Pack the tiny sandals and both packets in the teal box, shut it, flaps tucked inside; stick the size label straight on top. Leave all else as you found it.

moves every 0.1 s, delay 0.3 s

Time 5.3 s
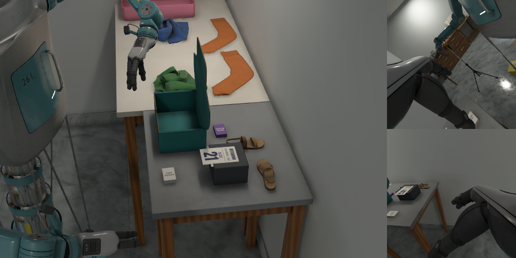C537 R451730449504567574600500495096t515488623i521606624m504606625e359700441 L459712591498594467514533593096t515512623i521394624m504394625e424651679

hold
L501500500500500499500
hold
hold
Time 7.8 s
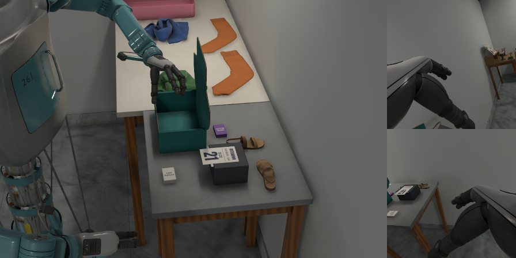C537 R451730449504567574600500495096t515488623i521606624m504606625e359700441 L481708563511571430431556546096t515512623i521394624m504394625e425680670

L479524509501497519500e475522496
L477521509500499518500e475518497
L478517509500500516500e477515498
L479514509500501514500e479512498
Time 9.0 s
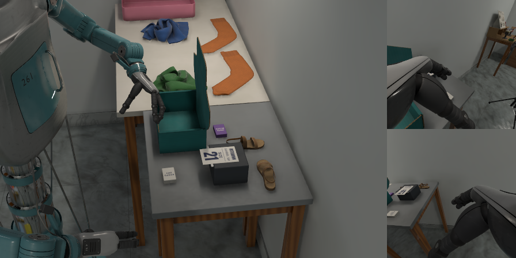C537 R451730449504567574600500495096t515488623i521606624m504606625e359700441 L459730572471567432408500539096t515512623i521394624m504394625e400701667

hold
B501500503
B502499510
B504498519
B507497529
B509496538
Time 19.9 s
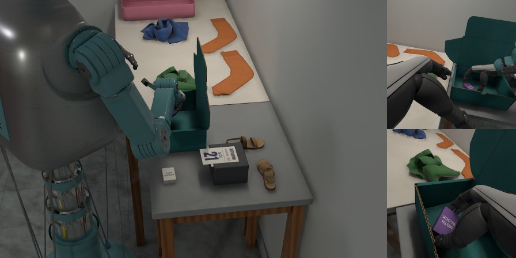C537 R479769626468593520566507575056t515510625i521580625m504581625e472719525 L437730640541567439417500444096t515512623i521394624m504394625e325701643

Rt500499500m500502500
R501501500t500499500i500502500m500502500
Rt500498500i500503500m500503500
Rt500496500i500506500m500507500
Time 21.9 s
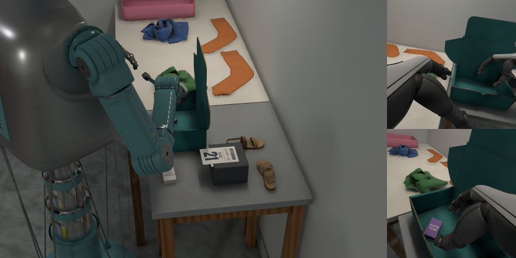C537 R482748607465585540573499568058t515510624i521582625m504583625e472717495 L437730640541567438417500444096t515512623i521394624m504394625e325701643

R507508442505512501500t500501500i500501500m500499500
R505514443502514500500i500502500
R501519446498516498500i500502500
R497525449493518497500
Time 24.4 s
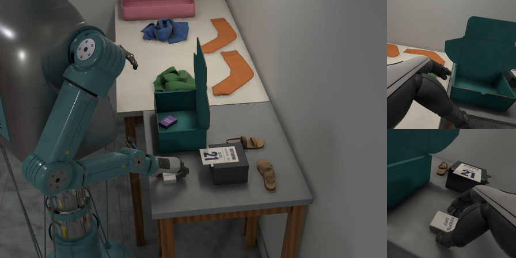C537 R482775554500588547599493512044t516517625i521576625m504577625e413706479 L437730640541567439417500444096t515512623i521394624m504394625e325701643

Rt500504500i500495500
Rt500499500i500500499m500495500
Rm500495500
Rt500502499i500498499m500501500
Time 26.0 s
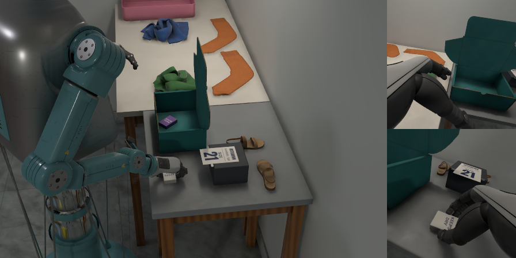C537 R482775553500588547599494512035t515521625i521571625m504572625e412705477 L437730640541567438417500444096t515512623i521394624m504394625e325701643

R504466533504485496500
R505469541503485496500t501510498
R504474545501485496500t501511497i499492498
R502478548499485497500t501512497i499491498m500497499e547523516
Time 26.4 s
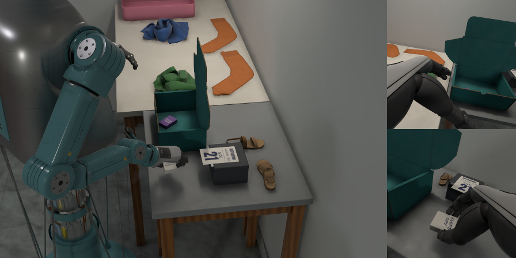C537 R482761557497587550597490523036t515521625i521571626m504572625e421704470 L437730640541567439417500444096t515512623i521394624m504394625e325701643

R501483550497485499500
R501489552495485499500t501512498
R500495553494484500500
R498501553493483500500
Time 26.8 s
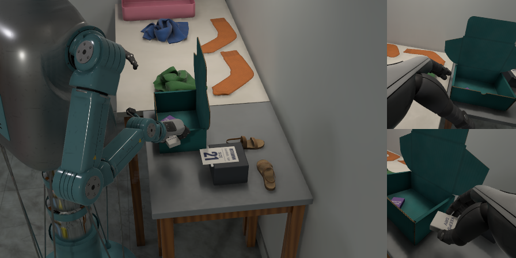C537 R483750577491587549589485544036t515521624i521571626m504572625e440714477 L437730640541567439417500444096t515512623i521394624m504394625e325701643

R498511548493485501500
R498520540494488501500
R499531523497492501500
R499538508499497500500
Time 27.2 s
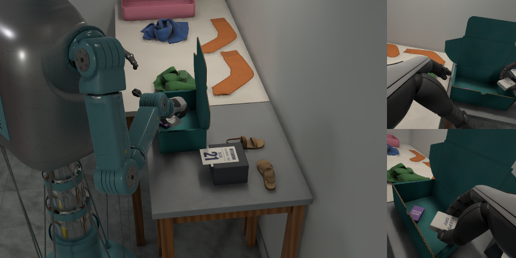C537 R483749596482591538578489562036t515521624i521571626m504572625e454720492 L437730640541567439417500444096t515512623i521394624m504394625e325701643

R499539500
R499534499
R500527500
R500520500t501509499i500493499m500498500
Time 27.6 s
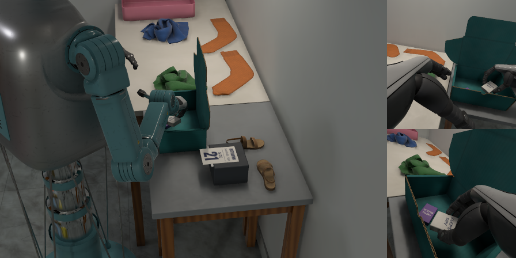C537 R482763607477593530570494572036t515521624i521571626m504572625e460722503 L437730640541567439417500444096t515512623i521394624m504394625e325701643

R500511499t500503500i500498500m500499500
R500505499t500499500i500501500m500501500
Rt500499500i500501500m500501500
Rt500498500i500502500m500502500
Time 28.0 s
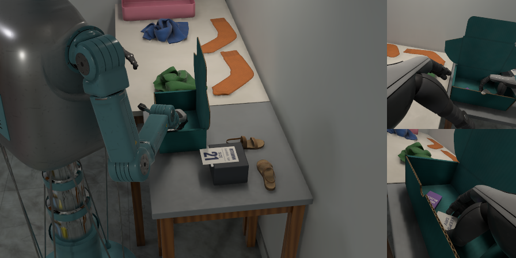C537 R482773607477593530570494571036t515521624i521571626m504572625e458723504 L437730640541567439417500444096t515512623i521394624m504394625e325701643

Rt500498500i500502500m500503500
Rt500496500i500506500m500505500
Rt500497500m500503500
Rm500502500
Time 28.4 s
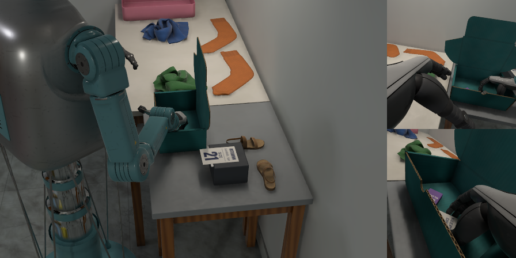C537 R482774607478593530570493571039t515519625i521573626m504573625e458723504 L437730640541567439417500444096t515512623i521394624m504394625e325701643

Rt500499500m500502500
Rt500499500i500501500
hold
hold
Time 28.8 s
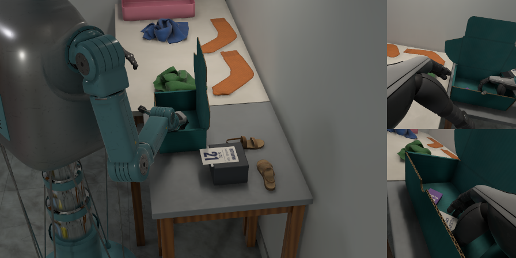C537 R482774607478593530570493571049t515515625i521579626m504579625e458723504 L437730640541567439417500444096t515512623i521394624m504394625e325701643

R500496500t500501500i500499500m500499500
R500484500
R501470500
R500458500
R500453496t500496500i500503500m500503500e511497495
R500457484499498501500t500495500i500505500m500505500e514494486
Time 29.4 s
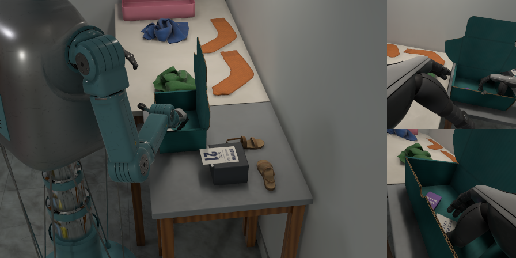C537 R482770607478593530570493571048t515516625i521578626m504578625e458722504 L437730640541567438417500444096t515512623i521394624m504394625e325701643

R500466470498497502500e514491475
R499478458497497503500e512486463
R500487451496496503500
R504491448496495502500
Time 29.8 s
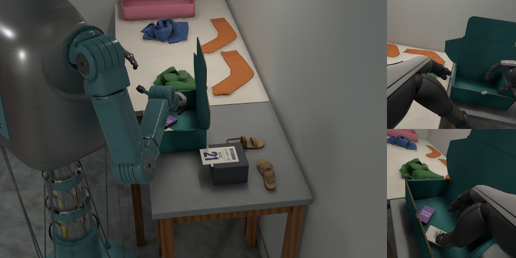C537 R482750600476593529569495573055t515512625i521582626m504582625e463720497 L437730640541567438417500444096t515512623i521394624m504394625e325701643

R508492448496493502500
R514492450496492502500
R521492453495491502500
R528494457495489501500
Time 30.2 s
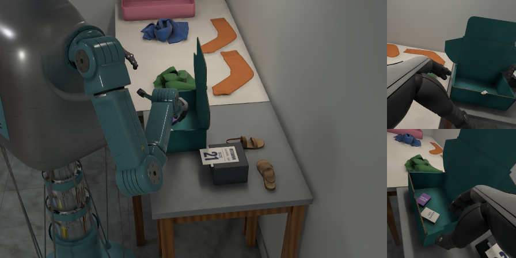C537 R483745581472593523564500576057t515511625i521583626m504583625e468713482 L437730640541567438417500444096t515512623i521394624m504394625e325701643

R535495463496487500500
R542497470497485500500
R547499478498484499500e532461501
R551502488498484497500e522487511
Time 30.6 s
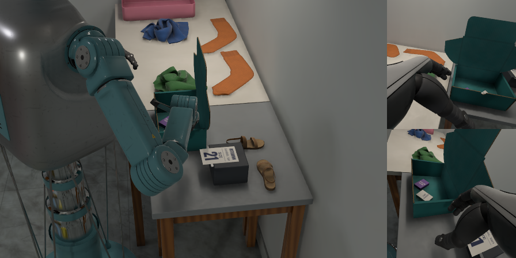C537 R492742561468594513552506585057t515511625i521583626m504583625e480693464 L437730640541567438417500444096t515512623i521394624m504394625e325701643

R552504497499484495500e515511521
R551507506500484494500
R548510514501484494500
R544513522502484493500
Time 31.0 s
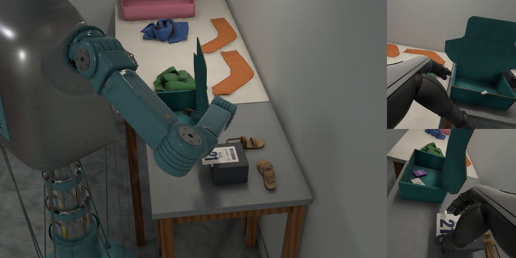C537 R513743553470595502532508595057t515511625i521583626m504583625e493677464 L437730640541567439417500444096t515512623i521394624m504394625e325701643

R540515528503485491500
R534518534504487489500
R528520539505488489500
R520521543506489489500
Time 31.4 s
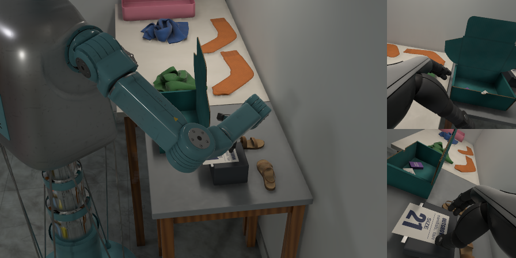C537 R535748562480598499507502600057t515511625i521583626m504583625e500691485 L437730640541567439417500444096t515512623i521394624m504394625e325701643

R513522543507491488500
R507521540507494489500
R502518534506496490500
R500514526504497492500
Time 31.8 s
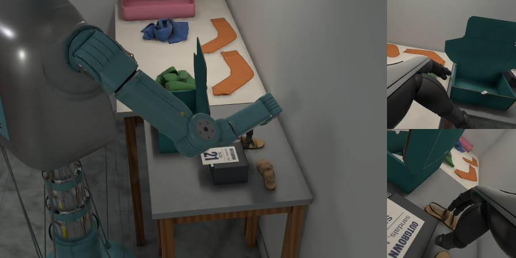C537 R545757580494600506490494599057t515511625i521583626m504583625e503697506 L437730640541567439417500444096t515512623i521394624m504394625e325701643

R500510517503498495500
R500505508
hold
hold
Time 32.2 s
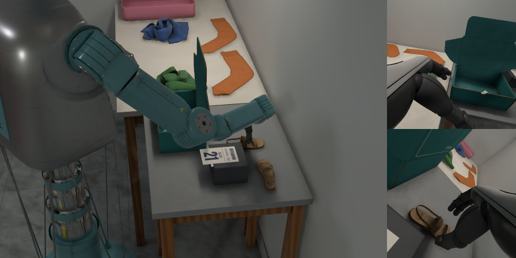C537 R546763592504599512483489598057t515511625i521583626m504583625e501700516 L437730640541567439417500444096t515512623i521394624m504394625e325701643

hold
R500510502
R500519504500499500500
R499522504
R500520503t500502500i500498500m500498500
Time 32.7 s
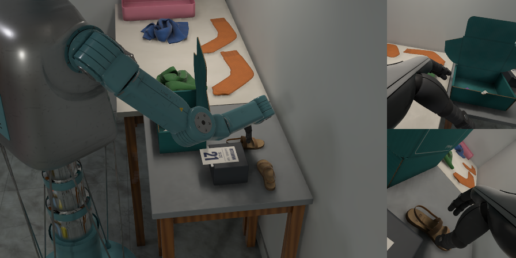C537 R546764592505599513484488598057t515511625i521583626m504583625e501700516 L437730640541567439417500444096t515512623i521394624m504394625e325701643

R501517502t501505500
R501513501t500502500
R500508500
hold
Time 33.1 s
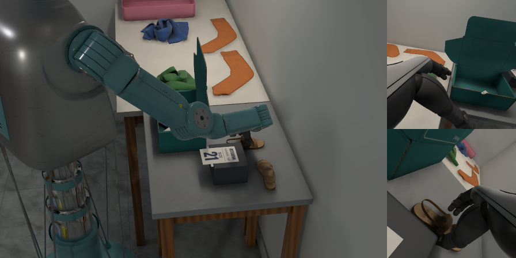C537 R546773594504599513483488598054t515513625i521582626m504582625e499701525 L437730640541567439417500444096t515512623i521394624m504394625e325701643

Rt500499500
Rt500502500i500497500m500497500
Rt500504500i500495500m500495500
Ri500495500m500495500
Rt500504500i500494500m500495500
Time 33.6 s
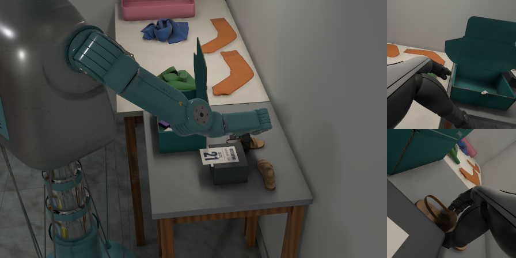C537 R546775594505599513483488598052t515514625i521580626m504581626e499701527 L437730640541567439417500444096t515512623i521394624m504394625e325701643

Rt500504500i500493500m500495500
Rt500504500i500493500m500495500
Rt500499500i500493500m500495500
Ri500498500m500495500
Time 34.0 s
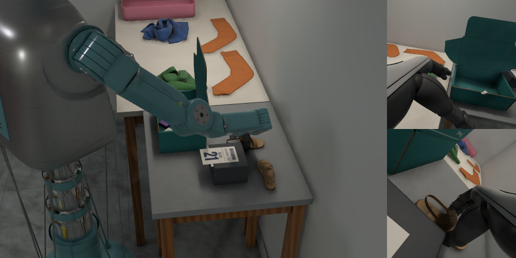C537 R546775594505599513483488598043t515517625i521574626m504575625e499701527 L437730640541567439417500444096t515512623i521394624m504394625e325701643

Rm500495500
Ri500499499m500495500
Rt500506499i500494498m500499499
Rt501509499i500492499m500498499
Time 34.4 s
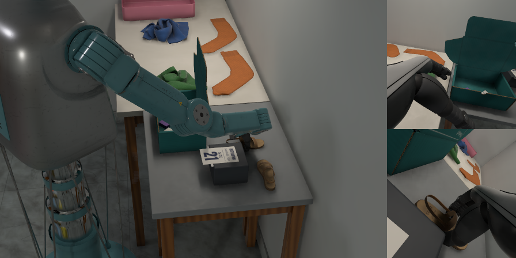C537 R546775594505599513483488598038t515516625i521569626m504569626e499701527 L437730640541567439417500444096t515512623i521394624m504394625e325701643

Ri500493499
Rm500498499
hold
Rt500509499i499492498m500497499
Rt500510499i499491498
R500498500t501511499i499491498m500497500
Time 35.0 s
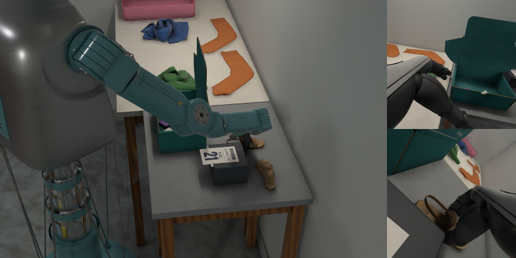C537 R546775594505599513483488598033t515519624i521567626m504567625e499701527 L437730640541567439417500444096t515512623i521394624m504394625e325701643

R500485499t501511498i500490498m500497500
R500471496500501500500
R500463485499507499500t501510498i500490498m500497500
R498461475497513498500t501511498i499489497m500497499
R495463466495518498500t501512498i499488497
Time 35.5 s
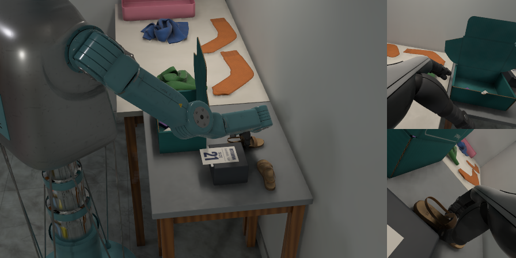C537 R546771593505599513483488598026t515523624i521564626m504564625e499701524 L437730640541567438417500444096t515512623i521394624m504394625e325701643

R494465462495522498500t502514497i499488496m500497499
R488468459495524498500t502515497i499488496
R480472457494525497500i499485495m500498500
R470476461495524496500m500498500
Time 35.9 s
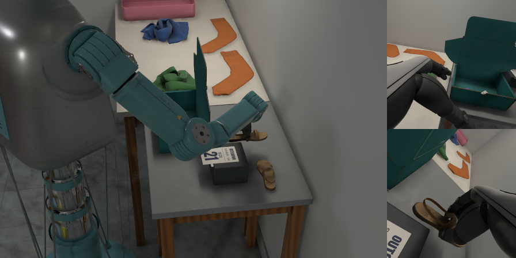C537 R545753579511599504508495600021t515526624i521564626m504561624e499698496 L437730640541567438417500444096t515512623i521394624m504394625e325701643

R463480466496523496500
R456485473497522496500
R451490479498521496500
R447496488499520495500
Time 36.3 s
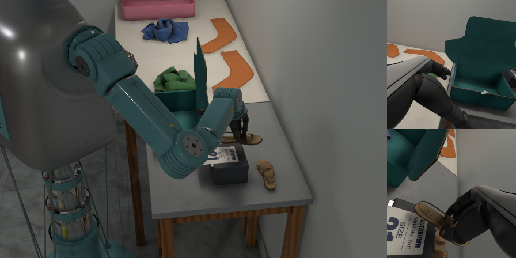C537 R536744564516599493538500593019t514527624i521562626m504558624e495693479 L437730640541567438417500444096t515512623i521394624m504394625e325701643

R445500499500519494500
R447504512502518494500
R451507524504518494500
R459509536506517494500
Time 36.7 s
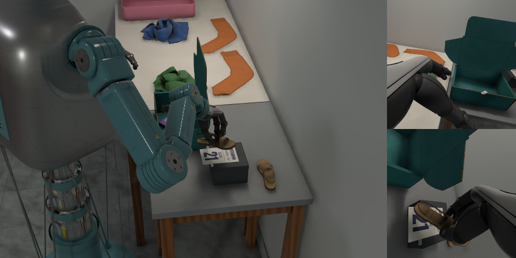C537 R515740556520597487563498578018t514526624i521562626m504558623e483697471 L437730640541567438417500444096t515512623i521394624m504394625e325701643

R468509545507516494500
R478508551507515494500e469527558
R486507554507514494500e477518559
R493505555508513494500e483511559
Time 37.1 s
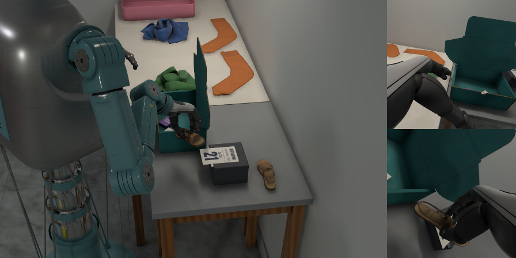C537 R496743567525596488580486558018t514526624i521562626m504558623e463715484 L437730640541567439417500444096t515512623i521394624m504394625e325701643

R499504555508512495500
R505504555508512495500
R508504554508512495500e500495556
R509509551508511496500e515490551
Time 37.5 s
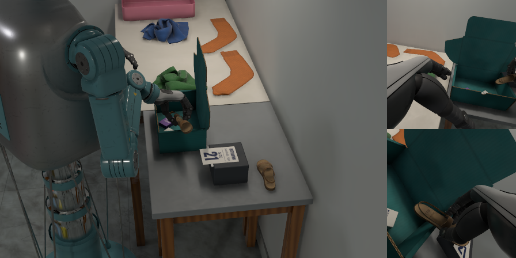C537 R491746593532594493589472536018t514526624i521562626m504558623e450724516 L437730640541567439417500444096t515512623i521394624m504394625e325701643

R509516546507510497500e524486546
R507527530505506498500e525487531
R503538512e522491514
R501542500e518494505
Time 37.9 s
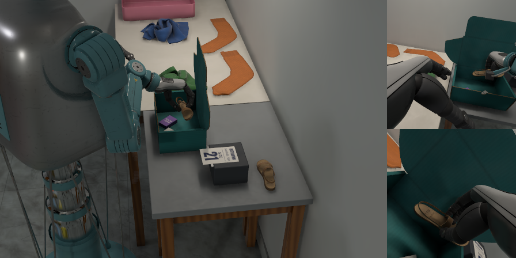C537 R494750615537593497592464517018t514526624i521562626m504558623e454720539 L437730640541567439417500444096t515512623i521394624m504394625e325701643

R501539498e514495506
R501532499e510495507
R500524500500500501500t503511498i500489497e506496508
R499514500t501504499i500495499e505497506
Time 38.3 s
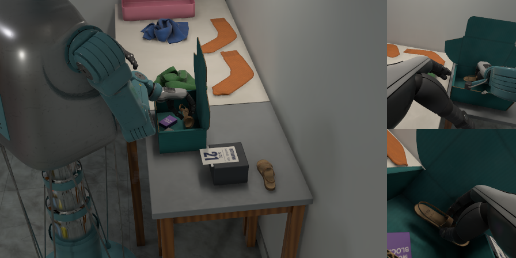C537 R495766618539592498591462515018t514526624i521562626m504558623e462717544 L437730640541567439417500444096t515512623i521394624m504394625e325701643

R499507499t500499500i499500500e504498503
Rt500497500i499501499m500501500e503499501
R500502499t500497500i499501499m500503500
Rt500497500i500501499m500504500
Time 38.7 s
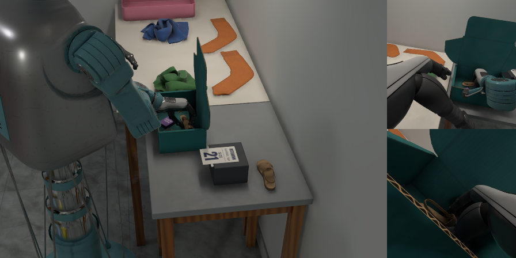C537 R495773618538592498592462514018t514527624i521563626m504558623e464715546 L437730640541567439417500444096t515512623i521394624m504394625e325701643

Rt500494500i500503499m500506500
Rt501490500i500510499m500512501
Rt501490501i500510500m500511502
Rt501490501i500509500m500509502
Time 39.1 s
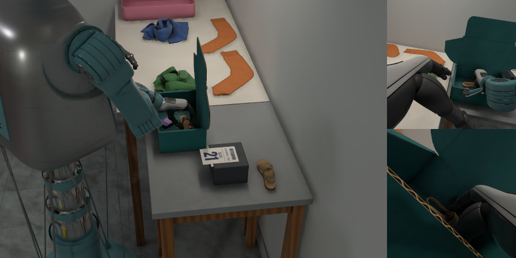C537 R495773618538593498592463515024t514524624i521566626m504561623e465715546 L437730640541567439417500444096t515512623i521394624m504394625e325701643

Rt501491501i500502500m500504501
R500500500t501491501i500498500
Rt502491501
Rt501491501
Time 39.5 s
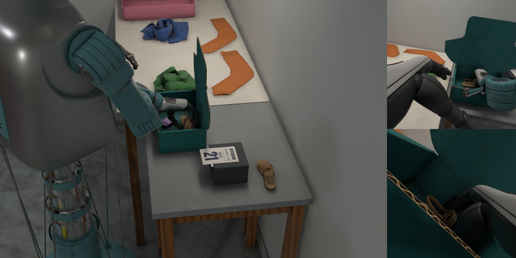C537 R495773618538593498592463515040t514520624i521577625m504573625e465715546 L437730640541567439417500444096t515512623i521394624m504394625e325701643

hold
Rt501492500
Rt501490500i500501500m500502500
hold
R498496500t500499500i501500500m500499500
R498484500t500506500i500496500m500497500
R499469500t500515499i500493499m500495499
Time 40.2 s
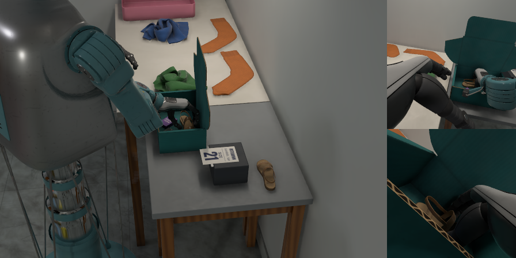C537 R496773618538593498592463514044t515516624i521575625m504575625e465715546 L437730640541567439417500444096t515512623i521394624m504394625e325701643

R500456500t501517498i499491499m500495499
R500452494502501499500t501511498i500495499m500498499
R499457482505501499500t500498500i500504500m500504500e516502480
R497469467508501499500t499485501i500514501m500511500
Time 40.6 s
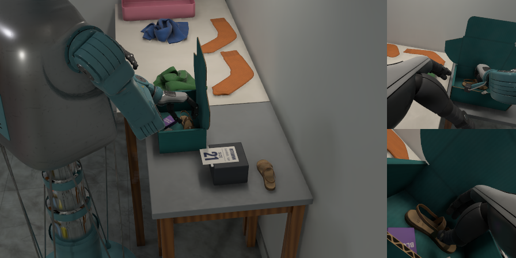C537 R495761618537593498592463515029t515525624i521569624m504570625e468715544 L437730640541567438417500444096t515512623i521394624m504394625e325701643

R497483454511501499500t499481502i500516501m500513501e507510448
R497494446513502499500e492514434
R498497443514502499500e486510428
R502498442515502500500
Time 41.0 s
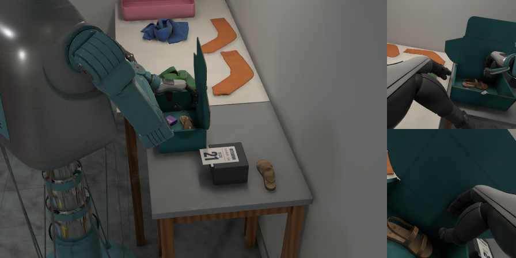C537 R494747606538592509592461509046t515518624i521578625m504579625e473718529 L437730640541567438417500444096t515512623i521394624m504394625e325701643

R508498443515502500500
R515499445514502501500
R520499448514501502500e519468436
R526499452513501503500e524459442
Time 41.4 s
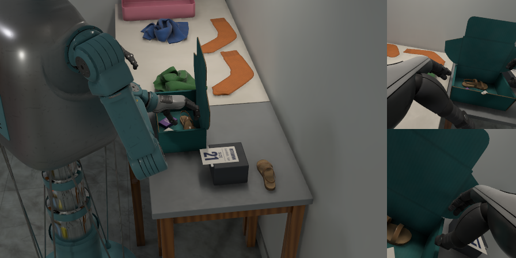C537 R495746585538589525592461500058t515511625i521583625m504583625e470720506 L437730640541567438417500444096t515512623i521394624m504394625e325701643

R533500456512500505500e527451450
R540501462511500506500e528447459
R545502468510499506500e529446471
R549503474508498507500
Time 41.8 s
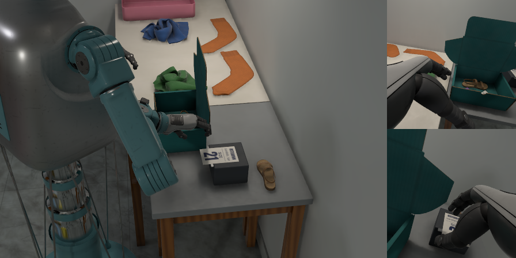C537 R504745565535584542593465491058t515510625i521583625m504583625e478707479 L437730640541567438417500444096t515512623i521394624m504394625e325701643

R551505479507498508500
R553508485506497508500
R554510489505496509500
R554513492505494509500
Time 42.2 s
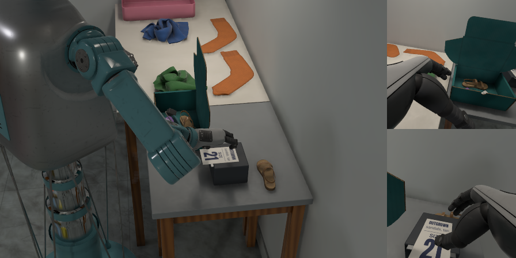C537 R524746553525580554597476490058t515510625i521583625m504583625e490684465 L437730640541567439417500444096t515512623i521394624m504394625e325701643

R553516493505493509500
R548521494506492509500
R541525495506491509500
R530526495506490507500
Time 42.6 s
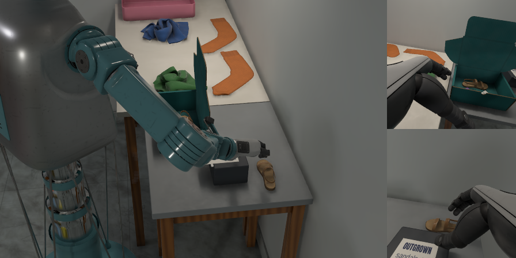C537 R546751548511578562599490495058t515510625i521583625m504583625e496674465 L437730640541567439417500444096t515512623i521394624m504394625e325701643

R519522496505492505500
R509516496503495503500
R503508499
hold
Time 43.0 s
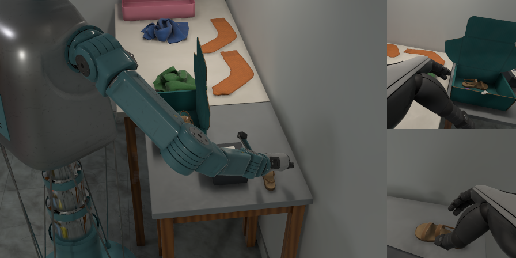C537 R561761546493572569600502508058t515510625i521583625m504583625e497683472 L437730640541567439417500444096t515512623i521394624m504394625e325701643

R500500500500500500500
hold
hold
R499508507
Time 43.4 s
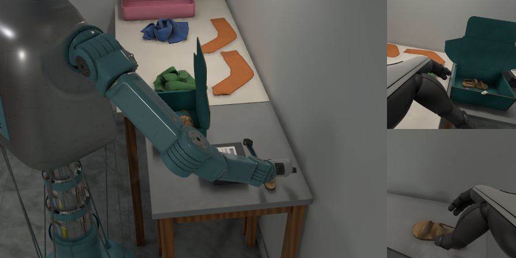C537 R563763546489571570599504512058t515510625i521583625m504583625e497688475 L437730640541567439417500444096t515512623i521394624m504394625e325701643

R498516514500499500500
R498520516
R498519514500499500500t500502500i500498500m500497500
R498516510t500506500i500497500m500498500
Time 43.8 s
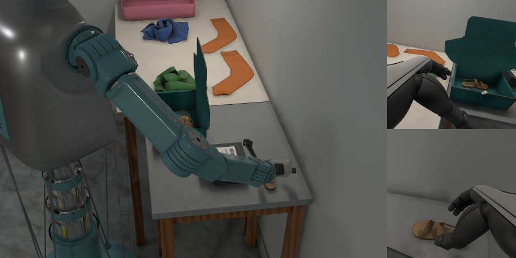C537 R562767549489571570599504512058t515510625i521583625m504583625e496691478 L437730640541567439417500444096t515512623i521394624m504394625e325701643

R499512506t500502500i500498500m500498500
R500507502t500504499i500498500
Rt500499500i501500500
Ri501500500
